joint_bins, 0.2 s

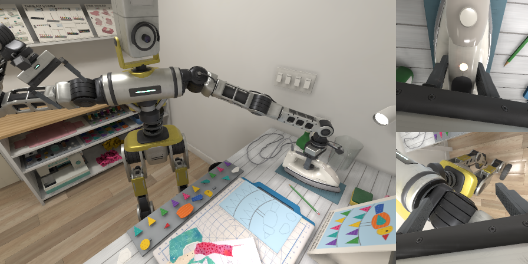R joints 137 96 -73 134 -16 105 -139, 127 -242 1264, -8 55 -83, 48 -71 -52, 110. L joints 43 58 -16 16 54 -76 -36, 328 705 840, 0 0 -100, 30 -96 0, 45. Torso joints 477. Base. Camera 832 -7 1489, -81 24 -54, 29 96 -2

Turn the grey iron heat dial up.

129 127 129 127 129 128 129 255 127 130 119 131 138 127 199 92 127 128 128 128
